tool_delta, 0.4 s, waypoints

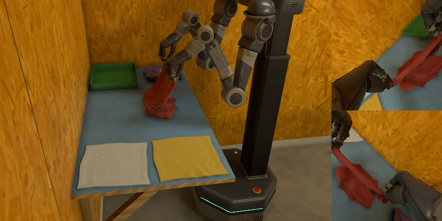R 6 560 1479, -5 100 -2, -95 -5 -32, 0, tips 10 46 123, 18 54 126, 2 56 126, -12 48 122, -28 50 109. L 38 561 1264, -5 100 0, 100 5 -3, 0, tips 15 -40 126, 21 -53 127, 5 -53 125, -13 -47 122, -27 -49 109. Base. Camera 1564, 0 50 87, 100 1 0

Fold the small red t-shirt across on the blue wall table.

R500500502t508528485i502482492m502491496r500500500l500500500 L500500500t504463481i499521490m500509495r500499500l500500500 B500500500
